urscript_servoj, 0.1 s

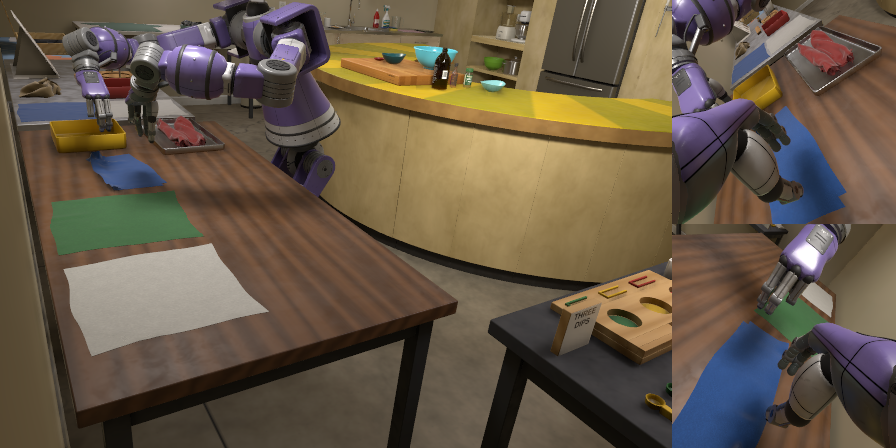R joints 93 10 -62 63 88 -76 -45, 554 68 1004, 0 0 -100, 0 100 0, 50, tips 15 15 124, 24 79 125, 6 79 125, -10 40 66. L joints 88 59 -63 93 109 -77 -59, 474 217 1009, 0 0 -100, -3 100 0, 50, tips 15 -14 125, 24 -79 125, 6 -79 125, -10 -40 66. Torso joints 470. Base. Camera 818 1606 1409, -52 -75 -41, -84 54 8
servoj([1.6176, 0.1731, -1.0818, 1.0950, 1.5382, -1.3190, -0.7934]) # right
rq_move(123) # right
set_thumb([0.015, 0.015, 0.124]) # right
set_index([0.024, 0.079, 0.125]) # right
set_middle([0.006, 0.079, 0.125]) # right
set_ring([-0.010, 0.040, 0.066]) # right
servoj([1.5294, 1.0221, -1.1042, 1.6283, 1.9098, -1.3433, -1.0318]) # left
rq_move(122) # left
set_thumb([0.015, -0.014, 0.125]) # left
set_index([0.024, -0.079, 0.125]) # left
set_middle([0.006, -0.079, 0.125]) # left
set_ring([-0.010, -0.040, 0.066]) # left
set_torso([0.470])
set_base([0.000, 0.000, 0.0000])

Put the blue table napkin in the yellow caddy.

servoj([1.6163, 0.1615, -1.0837, 1.0768, 1.5355, -1.3137, -0.8018]) # right
set_thumb([0.015, 0.014, 0.124]) # right
servoj([1.5255, 1.0118, -1.1074, 1.6307, 1.9012, -1.3342, -1.0235]) # left
rq_move(121) # left
set_thumb([0.015, -0.015, 0.125]) # left
set_base([0.000, 0.000, 0.0001])
